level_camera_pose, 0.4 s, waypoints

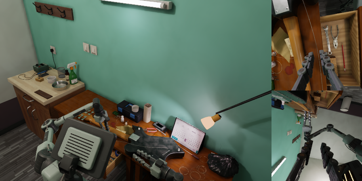R 38 857 725, -79 0 61, -61 -1 -79, 26. L -182 962 1022, 22 98 -1, -52 10 -85, 18. Camera 1788, 2 52 86, 100 -3 0
R510714431421500561439499421026 L454741505522598499448510415018

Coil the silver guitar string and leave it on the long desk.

L457757506509599494445500416018
